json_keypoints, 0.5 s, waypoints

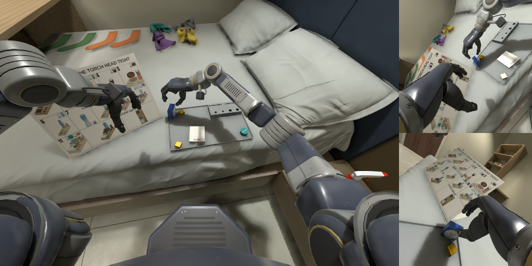R 609 128 301, 5 41 -91, 17 90 41, 40, tips 15 19 124, 23 74 125, 7 74 126, -10 41 66, -22 39 59. L 404 215 426, 0 0 -100, -99 17 0, 81, tips 15 1 124, 23 -94 126, 7 -95 125, -10 -41 66, -21 -39 59. Base. Head 0 54. Camera 106 1 757, 58 0 -82, 0 -100 0
{"right": {"points": [602.9, 79.1, 410.9, 604.3, 101.0, 289.1, 614.4, 155.0, 313.8], "thumb": [14.6, 19.0, 124.4], "index": [23.5, 74.3, 125.5], "middle": [6.8, 74.3, 125.7], "ring": [-9.7, 40.6, 66.2], "little": [-21.7, 39.3, 59.1]}, "left": {"points": [404.2, 214.9, 545.8, 354.2, 223.2, 426.0, 453.3, 206.0, 425.6], "thumb": [15.3, 1.3, 124.5], "index": [23.4, -94.2, 125.7], "middle": [6.5, -94.5, 125.2], "ring": [-10.0, -40.5, 66.0], "little": [-21.4, -38.6, 59.5]}, "base": [0.0, 0.0, 0.000], "head": [-0.001, 0.950]}

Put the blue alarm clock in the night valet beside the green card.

{"right": {"points": [611.0, 88.1, 388.1, 613.9, 111.2, 266.6, 620.9, 165.3, 292.0], "thumb": [14.8, 19.0, 124.4], "ring": [-9.7, 40.6, 66.3], "little": [-21.4, 39.3, 58.4]}, "left": {"points": [404.2, 214.9, 545.8, 354.3, 223.1, 426.0, 453.2, 205.9, 425.6], "thumb": [15.3, 1.2, 124.5], "index": [23.4, -94.4, 125.7], "middle": [6.4, -94.6, 125.0], "ring": [-10.0, -40.7, 65.5], "little": [-20.8, -38.7, 58.9]}, "base": [-0.1, 0.0, 0.000]}
